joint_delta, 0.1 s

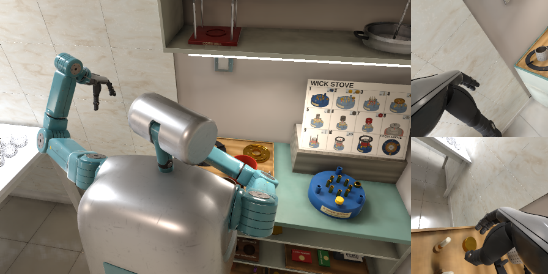R joints 63 3 -72 97 36 -75 30, 438 127 52, 0 0 -100, 61 79 0, 51, tips 15 14 125, 24 80 125, 7 80 126. L joints 68 66 -2 107 73 -116 18, 432 449 357, 0 0 -100, -100 0 0, 96, tips 15 12 123, 21 -106 124, 4 -106 125. Torso joints 272. Base. Camera -368 -271 940, 74 26 -62, 32 -95 -2

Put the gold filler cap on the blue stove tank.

R499500500498500501499496t500504500i500497500m500497500 B500500500
